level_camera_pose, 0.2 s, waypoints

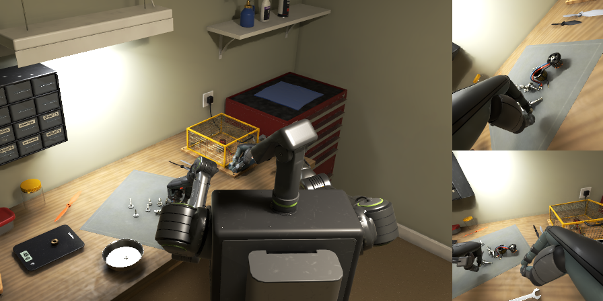R 68 1051 1674, -58 72 -38, -55 0 84, 0, tips 17 45 147, 22 59 149, 8 52 81, -12 49 72, -25 48 65. L -153 1162 1545, -11 98 -18, 79 -2 -61, 0, tips 18 -45 148, 19 -66 150, 8 -53 77, -12 -50 69, -26 -49 62. Camera 2075, 2 50 87, 100 -4 0
R517763669442572462445500584000t500500500i500500500m500500500r500500500l500500500 L462791636489598482579498439000t500500500i500500500m500500500r500500500l500500500

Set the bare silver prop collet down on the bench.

Rt500503498i499503500m500500501r500501501l501500500 L459793635475590465581499441000t500493498i501508498l501500501
